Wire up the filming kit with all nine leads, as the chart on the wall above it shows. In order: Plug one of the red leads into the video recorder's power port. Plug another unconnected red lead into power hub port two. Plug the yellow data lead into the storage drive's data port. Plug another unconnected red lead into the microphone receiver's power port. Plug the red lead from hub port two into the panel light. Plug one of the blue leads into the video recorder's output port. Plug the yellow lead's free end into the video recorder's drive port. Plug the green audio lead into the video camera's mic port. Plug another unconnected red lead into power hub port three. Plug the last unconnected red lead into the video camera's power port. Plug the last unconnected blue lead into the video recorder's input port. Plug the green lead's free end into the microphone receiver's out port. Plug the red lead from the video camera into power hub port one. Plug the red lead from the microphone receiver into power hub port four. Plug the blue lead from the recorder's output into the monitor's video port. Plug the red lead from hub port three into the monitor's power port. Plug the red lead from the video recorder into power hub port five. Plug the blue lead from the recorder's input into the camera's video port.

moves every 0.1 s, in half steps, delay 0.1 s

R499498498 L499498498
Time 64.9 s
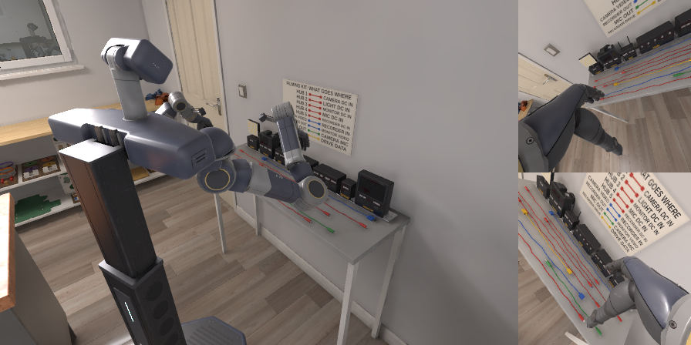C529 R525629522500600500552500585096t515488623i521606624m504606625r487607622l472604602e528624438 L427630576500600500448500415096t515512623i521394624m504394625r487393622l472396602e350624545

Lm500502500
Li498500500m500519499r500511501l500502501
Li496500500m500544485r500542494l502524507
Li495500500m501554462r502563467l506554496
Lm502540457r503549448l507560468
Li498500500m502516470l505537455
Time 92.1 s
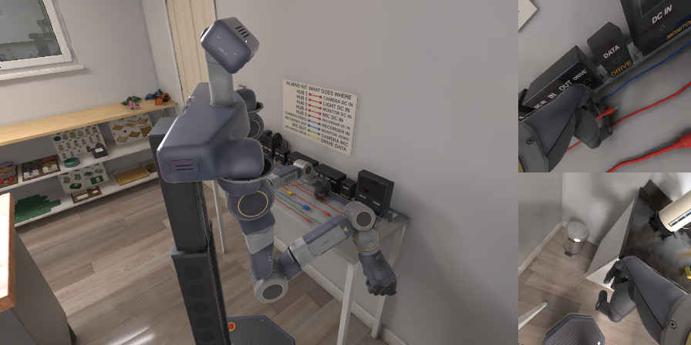C529 R571677395496598521549520415006t518532606i518562608m506544575r490540566l479539560e493658389 L565706546504600494420500439000t518463605i519443607m506457573r490460565l479461559e478659489

Lm500500497r500500497
Lt504474480m500500497r500500497l501499498
Lm500500497r500500497l500500498
hold
L500496500m500500497r500499497l500500498
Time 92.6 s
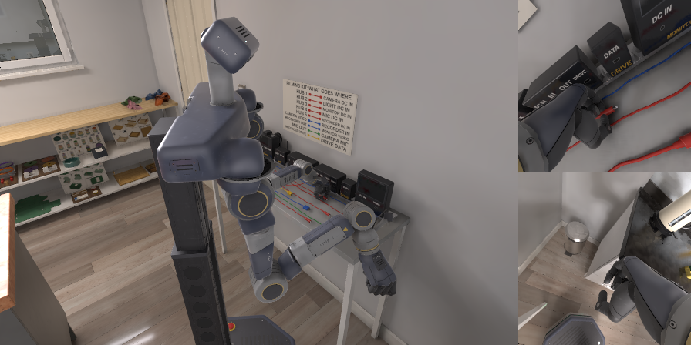C529 R571677395496598521549520415006t518532606i518562608m506544575r490540566l479539560e493658389 L565705546504600494420500439000t518461604i519442607m507457568r490460560l479460555e478659489

L500486500
L498470501i507527478m500500497l500499498
L497446499
L496428501m500499498r499499499l500499499
L485430510500498500500
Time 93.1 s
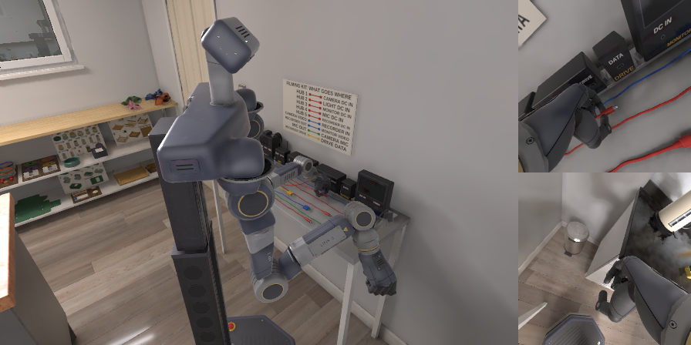C529 R571677395496598521549520415006t518532606i518562608m506544575r490540566l479539560e493658389 L565699546504600494420500439000t518461604i518442607m507457564r490459557l479460552e479659489

L469444525500492500500
L444466549498476501500m500499499r500499499l500499499
L421486568497458503500
L407498577497442503500
L404500581499432503500
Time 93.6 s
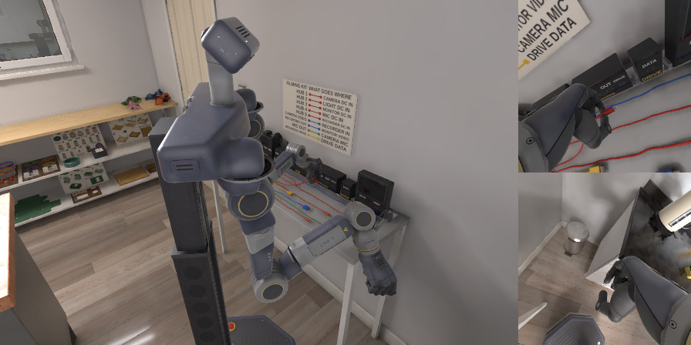C529 R571677395496598521549520415006t518532606i518562608m506544575r490540566l479539560e493658389 L553687556505600494433499426000t518461604i518442607m507455562r490458556l478458551e480659489

L402500581498428501500
L402498581496428501500
L404498581496428501500
L408500579498428501500
L414500573498426501500
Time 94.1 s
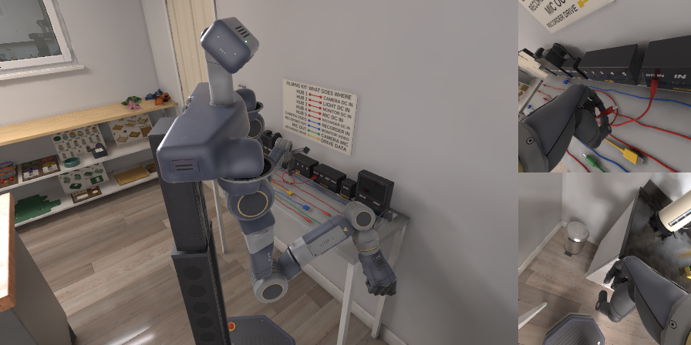C529 R571677395496598521549520415006t518532606i518562608m506544575r490540566l479539560e493658389 L524687581508600495500495400000t518461604i518442607m507455562r490458556l478458551e487659492

L427498562496428501500
L455498538496434501500
L478498517498442501500
L493498505500460500500
L499498498500478500500
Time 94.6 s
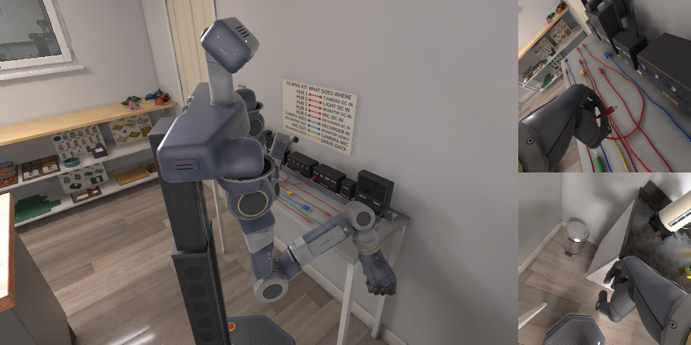C529 R571677395496598521549520415006t518532606i518562608m506544575r490540566l479539560e493658389 L511687593511599498558492419000t518461604i518442607m507455562r490458556l478458551e498656500

L499498498500490500500
L499498498
hold
hold
hold
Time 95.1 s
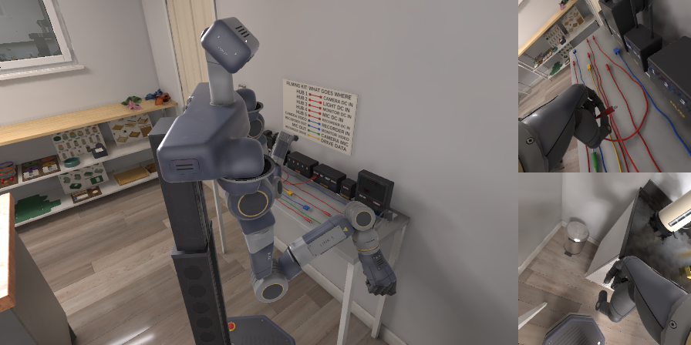C529 R571677395496598521549520415006t518532606i518562608m506544575r490540566l479539560e493658389 L511687593511599498563492423000t518461604i518442607m507455562r490458556l478458551e499656501

hold
L508504504
L517510511
L530520519499498503500
L544528526499496503500
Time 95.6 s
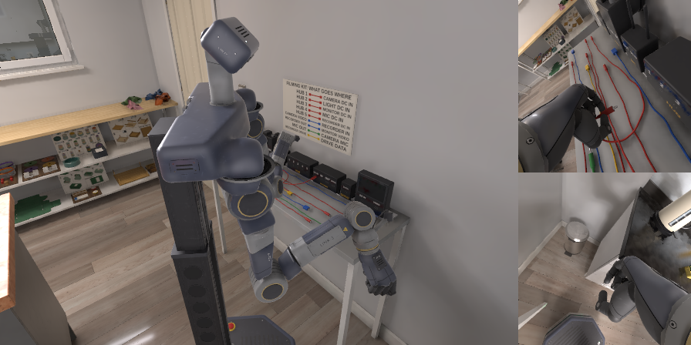C529 R571677395496598521549520415006t518532606i518562608m506544575r490540566l479539560e493658389 L513688594511599498563492423000t518461604i518442607m507455562r490458556l478458551e501655502

L553526533501496502500
L554520535
L548510531500498500500
L538500526
L526496518
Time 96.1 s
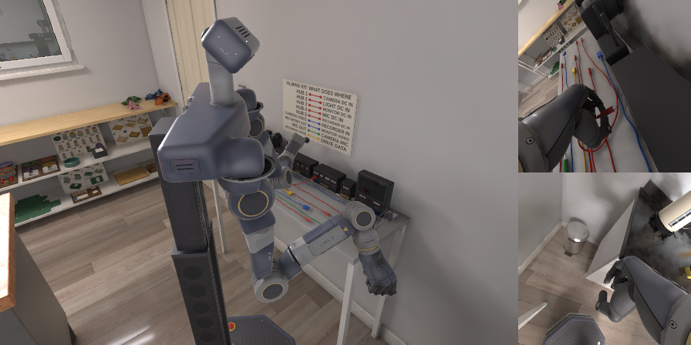C529 R571677395496598521549520415006t518532606i518562608m506544575r490540566l479539560e493658389 L527695603509600498565492425000t518461604i518442607m507455562r490458556l478458551e511650510

L517498511
L512498508502498499500
L514498508503496497500
L515498507505496496500
L516498509505496496500
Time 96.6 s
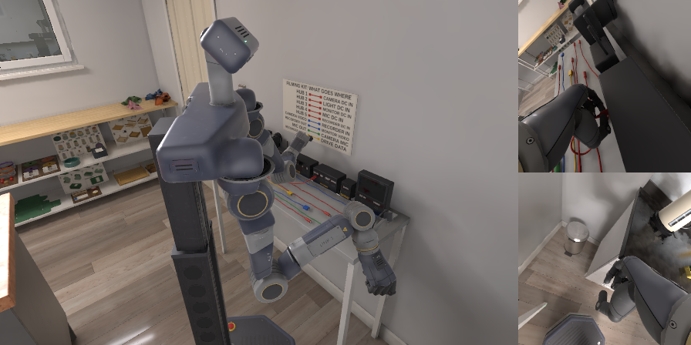C529 R571676395496598521549520415006t518532606i518562608m506544575r490540566l479539560e493658389 L531695607510600498567492426000t516461604i518442607m507455562r490458556l478458551e514647515

L519498512503496497500
L522496513
L521494511
L515496507
L515496507
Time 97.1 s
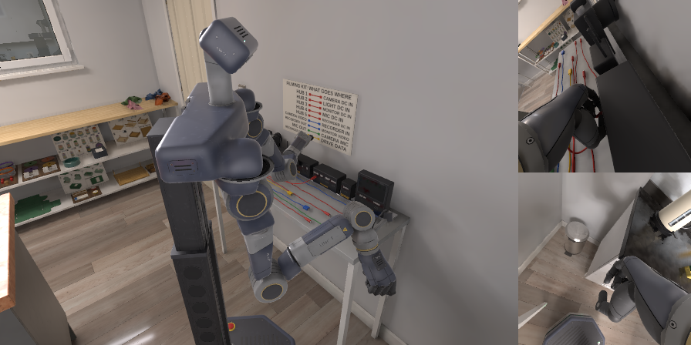C529 R571676395496598521549520415006t518532606i518562608m506544575r490540566l479539560e493658389 L533695608511599500570492429000t514460604i518441607m507455562r490458556l478458551e515646516

hold
hold
L508498504
L499498498
L494498496
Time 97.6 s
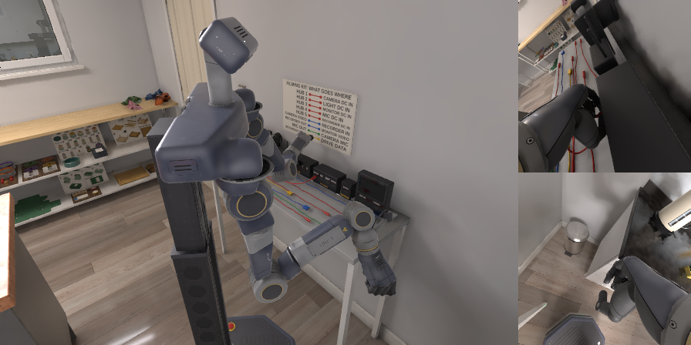C529 R571676395496598521549520415006t518532606i518562608m506544575r490540566l479539560e493658389 L533695608512599501570492429000t514460604i518442607m507455562r490458556l478458551e515646516

L491500493t506480486i505523485
Lt502493496i502509496
Lt499500500i500499500
Lt499502500i500498500
Lt499503499i499497499
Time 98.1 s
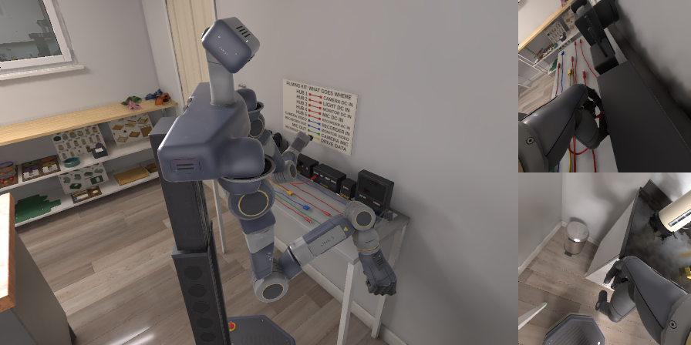C529 R571677395496598521549520415006t518532606i518562608m506544575r490540566l479539560e493658389 L532695608512599501569492428000t515462605i519440608m507455562r490458556l478458551e514647515

L494500496
Lt499502500
hold
L497496499t501502501m500501502r500501502l500501501
L497490497t502502502i500500501m500501507r500501504l500502504
L492482495t503502502m500501509l500501503
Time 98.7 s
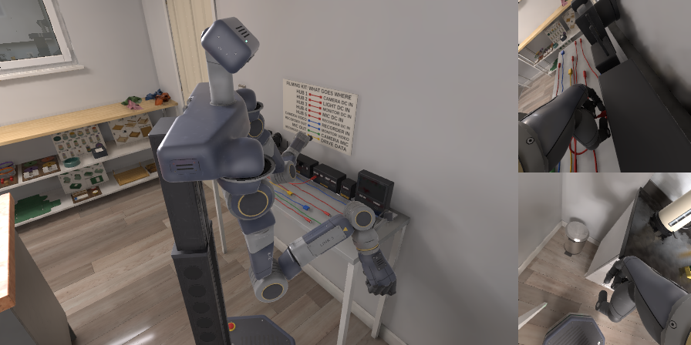C529 R571677395496598521549520415006t518532606i518562608m506544575r490540566l479539560e493658389 L532695607512599501569492428004t514465604i518438607m507455563r490458556l478459551e514647514

L479470484t502502501m500501507r500501506l501501505
L467464476t502501501m500500505r500501505
L462472467500506500500r500501505l500500503
L463482463500514500500r500500502l500500502
L477490455500532500500r500500502
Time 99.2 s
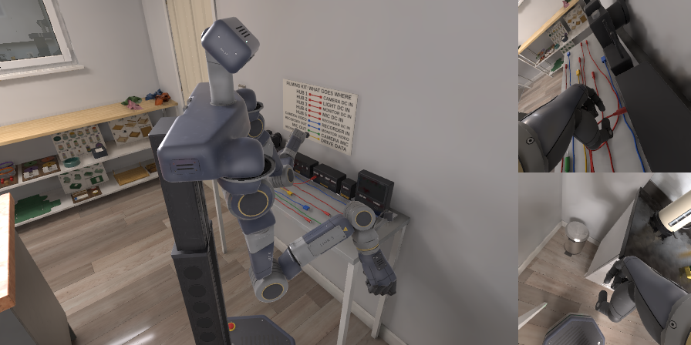C529 R571677395496598521549520415006t518532606i518562608m506544575r490540566l479539560e493658389 L526688603511599501568493427006t517468606i518438608m507457573r490460564l478460557e510650510

L489494448501550502500m500500501l501500501
L498494443503564501500l501500501
L500492442503570501500
L502492442503574501500
L501492440504574499500
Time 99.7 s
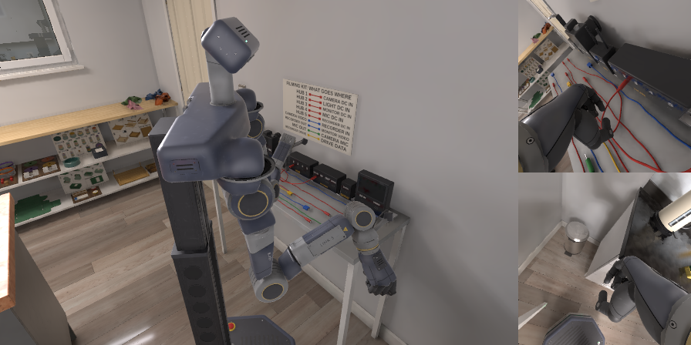C529 R571677395496598521549520415006t518532606i518562608m506544575r490540566l479539560e493658389 L523686589509600497526495404006t517468607i518438608m507457574r490460566l479460559e494658496

L501494440504572499500
L501494440502572499500
L502494442502574499500
L502494442504572499500
L500494444501568497500
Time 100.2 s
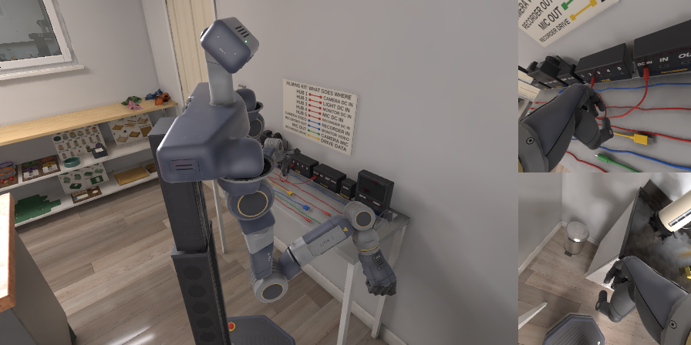C529 R571677395496598521549520415006t518532606i518562608m506544575r490540566l479539560e493658389 L524684572506600495457498410006t517468607i518438608m507457574r490460566l479460559e478659486

L501494451501562497500
L500496466501544497500
L499498479499526498500
hold
hold
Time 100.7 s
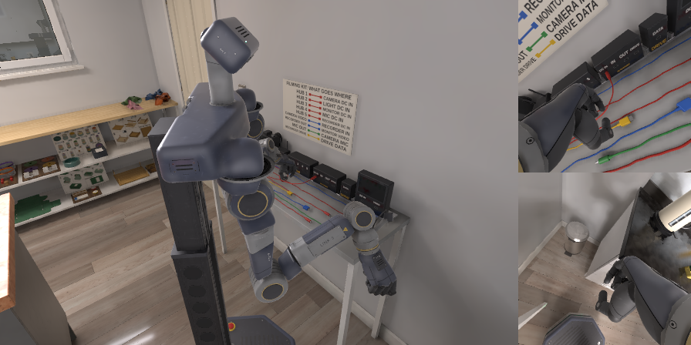C529 R571677395496598521549520415006t518532606i518562608m506544575r490540566l479539560e493658389 L525683561505600494420501440006t517468607i518438608m507457574r490460566l479460559e475658483

L499500498500500500500
hold
hold
Lt500503504i499496506m499500504
Lt500515514i499483515m499499520
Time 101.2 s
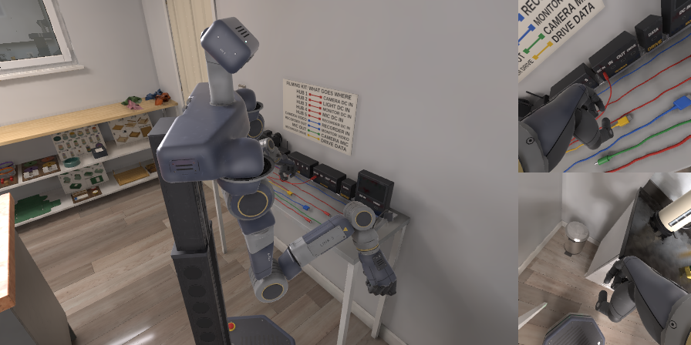C529 R571677395496598521549520415006t518532606i518562608m506544575r490540566l479539560e493658389 L525683561505600494420500441006t517468607i518438608m507457574r490460566l479460559e475658483

Lt499531517i501469516m497471544
Lt499536511i503465508m498447544
Lt499528503i506476501m501444526
Lt498515498i506489498m503467505
Lm502484500
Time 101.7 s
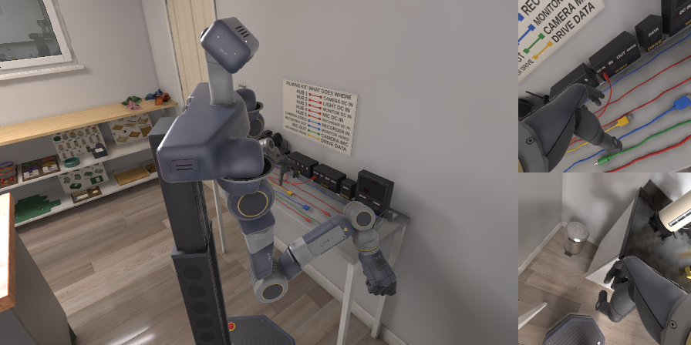C529 R571677395496598521549520415006t518532606i518562608m506544575r490540566l479539560e493658389 L525683561505600494420500441096t516511623i522395625m506400626r490460566l479460559e475658483

Lt499501500
Li500499500
hold
hold
L497512499t500490501i500511501m500506499
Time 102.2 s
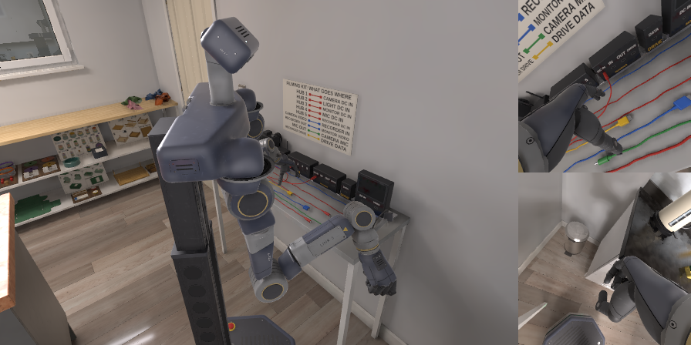C529 R571677395496598521549520415006t518532606i518562608m506544575r490540566l479539560e493658389 L525683561505600494420500441096t515512623i524394624m506393626r490460566l479460559e475658483

L497522499t500484501i500515501m500512499
L497522499t500486501i500514501m500512500
L497516499t500488500i500512500m500513500
L497510499t500487500i500512500m500513500
Lt500487500i500511500m500512500
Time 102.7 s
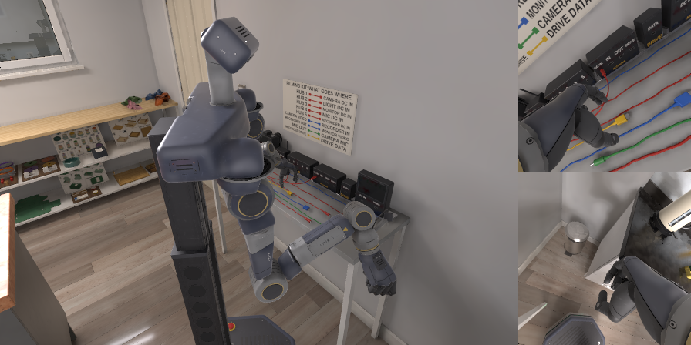C529 R571677395496598521549520415006t518532606i518562608m506544575r490540566l479539560e493658389 L525688561505600494420500441066t515493625i524414626m506410625r490460566l479460559e473658482

Lt500489500i500512500m500512500
Lt500490500i500512500m500512500
Lt500491500i500512500m500512500
Lt500491500i500506500m500512500
Lt500497500i500504500m500505500
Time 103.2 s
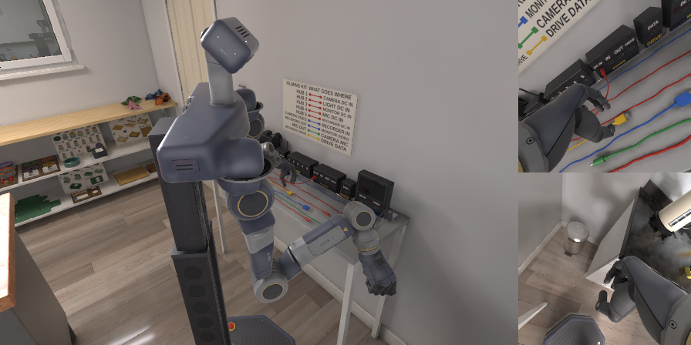C529 R571677395496598521549520415006t518532606i518562608m506544575r490540566l479539560e493658389 L525688561505600494420500441027t515475625i524434626m506432625r490460566l479460559e473658482

Lt500496500m500504500
Lt501492498i499506499m500503499r500500499
Lt500498500i500501500m500502500r500500499
Lr500500499
Lr500500501
Lr500500501
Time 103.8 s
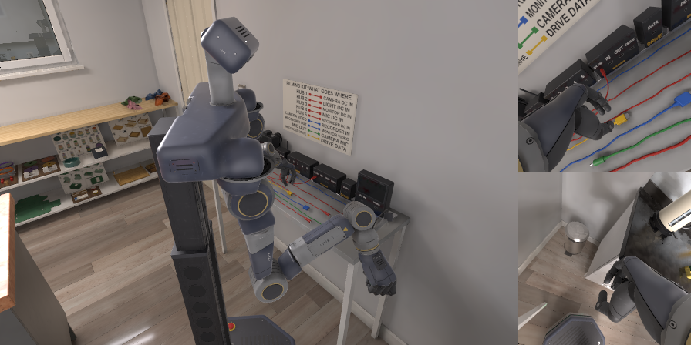C529 R571677395496598521549520415006t518532606i518562608m506544575r490540566l479539560e493658389 L525688561505600494420500441020t515471625i524436626m506436625r490460566l479460559e473658482

hold
L499500498
L504506492498498501500
L508514488498496501500
L505526490
L502538493
L501542497
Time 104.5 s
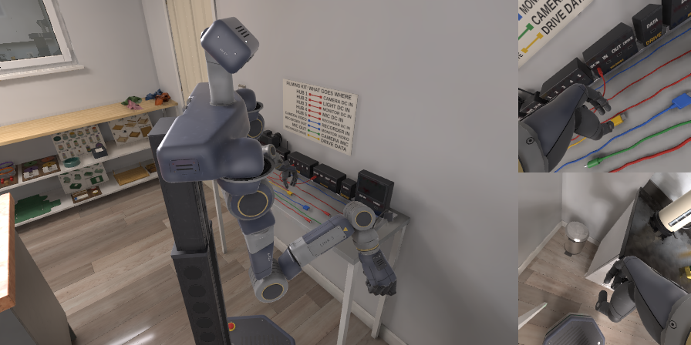C529 R571677395496598521549520415006t518532606i518562608m506544575r490540566l479539560e493658389 L526692559505600493421500439020t515471625i524436626m506436625r490460566l479460559e471657481

L500536500
L497524499
L497512499t500495500i500505500m500504500
L497504499t500494500i500506500m500505500
Lt500494500i500506500m500505500
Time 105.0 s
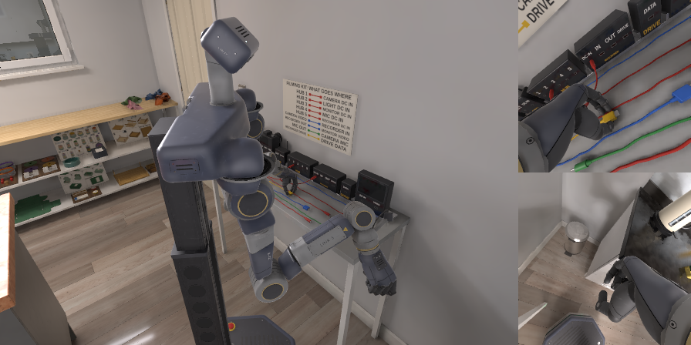C529 R571677395496598521549520415006t518532606i518562608m506544575r490540566l479539560e493658389 L526700559505600493421500439018t515470625i524437626m506437625r490460566l479460559e469657480

Lt500497499i500503499m500501500
Lt501484495i499509497m500507497r500500498l500500499
Lt503472489i497515494m499513494r500500497l500500497
Lt504465484i496518493m499517492r500500497
Lr500500497l501500498
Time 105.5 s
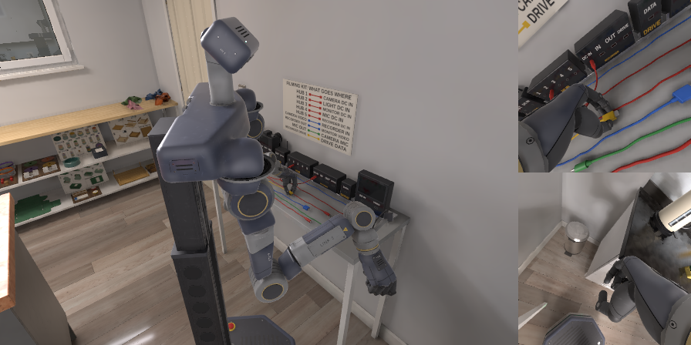C529 R571677395496598521549520415006t518532606i518562608m506544575r490540566l479539560e493658389 L526700559505600494421500439012t515467625i524441626m506439625r490460565l479460558e469657480

Lr500500497l501499498
Lr500500497l501499498
Lr500500497l500500498
L497500499r500500497l500500498
L497488499
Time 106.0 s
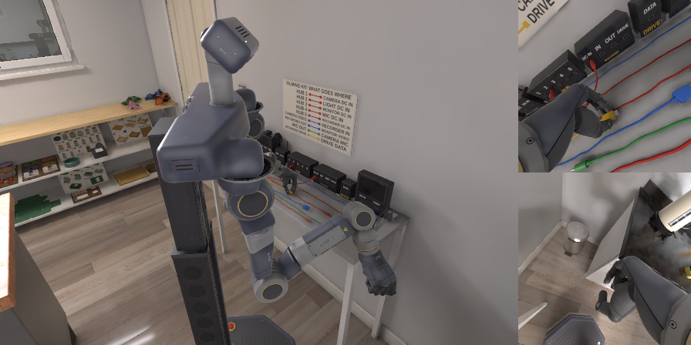C529 R571677395496598521549520415006t518532606i518562608m506544575r490540566l479539560e493658389 L526700559505600494421500439011t514466624i523440626m506439625r490460560l479460554e469657480

L502472495500498500500r500499498l500499498
L518446480500494500500
L538428458500486500500
L557434440500470500500r499499499l500499499
L569448427500456500500
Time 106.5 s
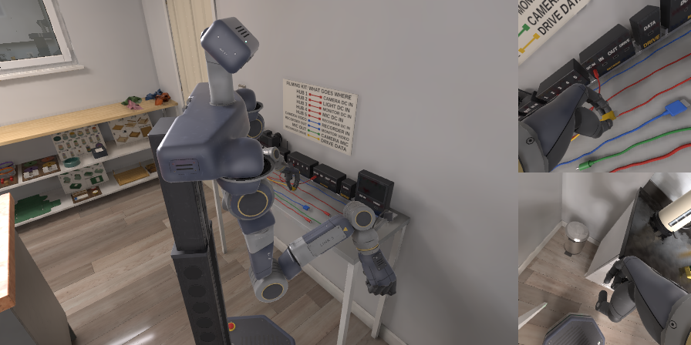C529 R571677395496598521549520415006t518532606i518562608m506544575r490540566l479539560e493658389 L531690555505600494424500435011t514466624i523440626m506439625r490459558l479459552e467657479

L572464424500448500500
L570482425499442498500r500499499
L571494427499438498500
L576498423499434498500
L576498423502428499500
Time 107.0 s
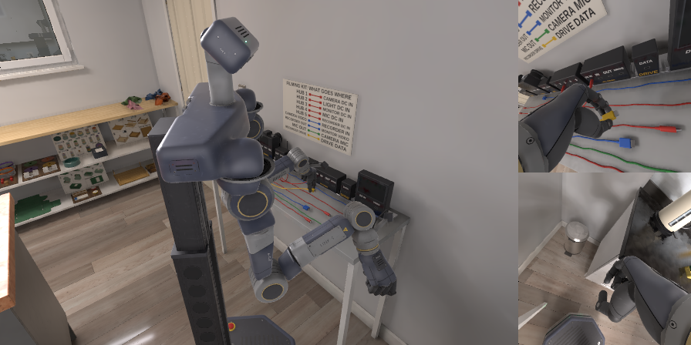C529 R571677395496598521549520415006t518532606i518562608m506544575r490540566l479539560e493658389 L551682534508600496464499407011t514466624i523440626m506439625r490458556l478458551e467657486

L559498440502426499500
L537498461502430499500
L515498482500444500500
L500498494500460500500
L496498500498466501500
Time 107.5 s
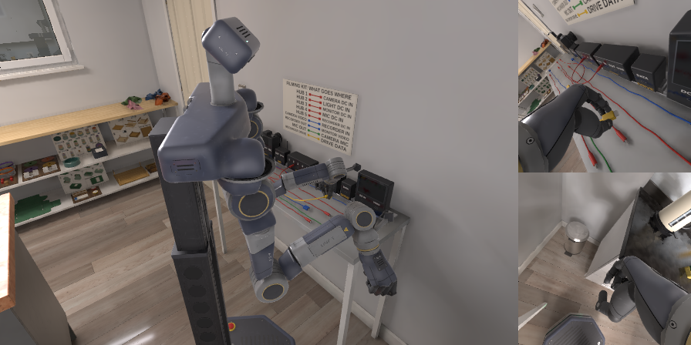C529 R572677395496598521549520415006t518532606i518562608m506544575r490540566l479539560e493658389 L565682521509600504525502403011t514466624i523440626m506439625r490458556l478458551e493658494

L498498501499466498500e536492471
L503498501499466498500e535490444
L501500497500468500500e534488438
L497502497501476502500e526490456
hold
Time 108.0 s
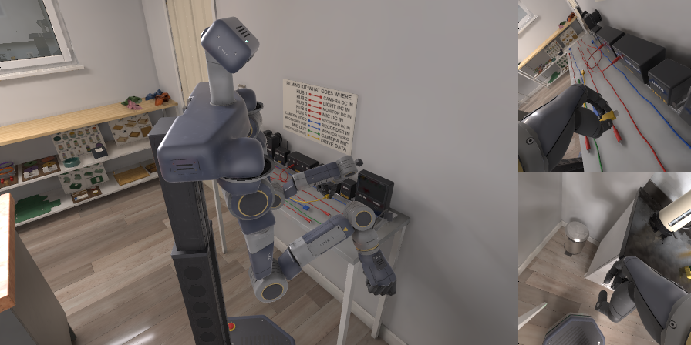C529 R571677395496598521549520415006t518532606i518562608m506544575r490540566l479539560e493658389 L565681521508599507555501416011t514466624i523440626m506439625r490458556l478458551e502655485

L496498501500496500500
hold
hold
hold
L508506505500496500500
